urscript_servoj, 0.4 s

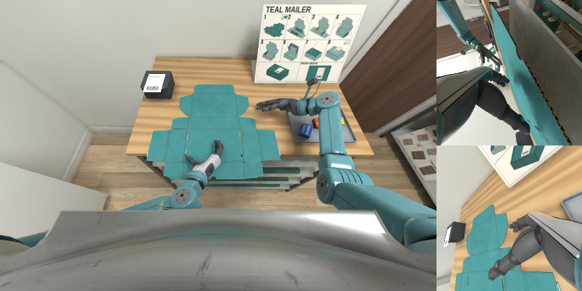R joints 32 13 7 69 64 -79 43, 558 -180 64, -8 98 -19, 76 -6 -64, 96, tips 15 -12 123, 21 106 124, 4 106 126. L joints 11 25 -70 119 -50 -64 2, 375 57 30, 79 38 -48, -45 89 -5, 96, tips 15 12 123, 22 -105 124, 4 -106 125. Torso joints 331. Base. Head 0 62. Camera 124 0 548, 47 0 -88, 0 -100 0
servoj([0.5533, 0.2216, 0.1196, 1.1972, 1.1104, -1.3777, 0.7424]) # right
rq_move(0) # right
set_thumb([0.015, -0.012, 0.123]) # right
set_index([0.021, 0.106, 0.124]) # right
set_middle([0.004, 0.106, 0.126]) # right
servoj([0.1870, 0.4441, -1.2207, 2.0807, -0.8776, -1.1086, 0.0270]) # left
rq_move(0) # left
set_thumb([0.015, 0.012, 0.123]) # left
set_index([0.022, -0.105, 0.124]) # left
set_middle([0.004, -0.106, 0.125]) # left
set_torso([0.331])
set_base([0.000, 0.000, 0.0000])
set_head([-0.0013, 1.0818])

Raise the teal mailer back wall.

set_middle([0.003, 0.106, 0.125]) # right
servoj([0.1898, 0.4488, -1.2174, 2.0833, -0.8693, -1.1063, 0.0275]) # left
